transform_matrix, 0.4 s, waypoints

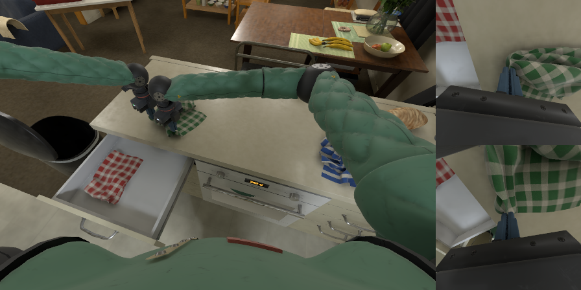R 639 196 976, 0 0 -100, 82 -57 0, 2. L 713 304 977, 0 1 -100, 82 -57 -1, 2. Base. Head 0 55. Camera 132 3 1578, 57 0 -82, 0 -100 0
right matrix: 0.570 0.822 0.001 0.639 0.822 -0.570 0.000 0.196 0.001 0.001 -1.000 0.976; gripper: 0.002
left matrix: 0.570 0.822 -0.002 0.713 0.822 -0.570 0.008 0.304 0.005 -0.006 -1.000 0.977; gripper: 0.002
base: 0.000 0.000 0.000
head: -0.002 0.959

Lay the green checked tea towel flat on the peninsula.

right matrix: 0.570 0.821 0.001 0.623 0.821 -0.570 0.002 0.207 0.002 0.000 -1.000 0.955; gripper: 0.004
left matrix: 0.570 0.821 -0.003 0.697 0.821 -0.570 0.008 0.315 0.005 -0.006 -1.000 0.955; gripper: 0.003
